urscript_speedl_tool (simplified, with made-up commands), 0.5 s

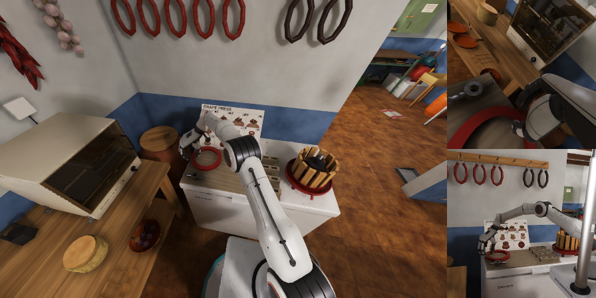R -201 730 637, 5 100 1, -98 5 -17, 38, tips 21 36 176, 34 96 178, 9 96 177, -14 57 94, -31 56 84. Base. Head 12 46. Camera 1636, 0 72 69, 100 0 0

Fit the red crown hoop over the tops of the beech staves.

speedl(in_tool([0.004, 0.001, 0.043, -0.01, 0.00, -0.02]), a=5)
rq_move(184)
set_thumb([0.000, 0.000, 0.000])
set_index([0.000, 0.000, 0.000])
set_middle([0.000, 0.000, 0.000])
set_ring([0.000, 0.000, 0.000])
set_little([0.000, 0.000, 0.000])
set_base([0.000, 0.000, 0.000])
set_head([0.00, 0.00])
